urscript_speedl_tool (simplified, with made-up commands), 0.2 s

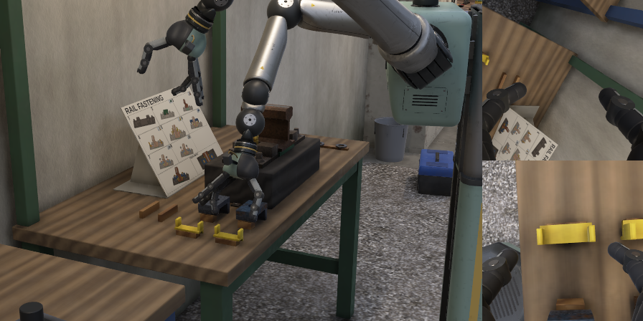R -15 672 1729, -18 88 -43, -91 2 41, 89, tips 0 -54 145, 23 101 131, 0 53 147, -23 103 129. L -183 311 1626, -56 82 7, -83 -56 -6, 72, tips 0 46 145, 23 -102 130, 0 -44 147, -23 -102 129. Base. Camera 752, 0 30 95, 100 0 0

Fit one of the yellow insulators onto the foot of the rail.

right: speedl(in_tool([-0.004, 0.011, 0.099, -0.02, 0.00, 0.03]), a=5)
right: rq_move(74)
right: set_thumb([0.000, 0.000, 0.000])
right: set_index([0.000, 0.000, 0.000])
right: set_middle([0.000, 0.000, 0.000])
right: set_ring([0.000, 0.000, 0.000])
left: speedl(in_tool([0.000, 0.000, 0.000, 0.00, 0.00, 0.00]), a=5)
left: rq_move(110)
left: set_thumb([0.000, 0.000, 0.000])
left: set_index([0.000, 0.000, 0.000])
left: set_middle([0.000, 0.000, 0.000])
left: set_ring([0.000, 0.000, 0.000])
set_base([0.000, 0.000, 0.00])
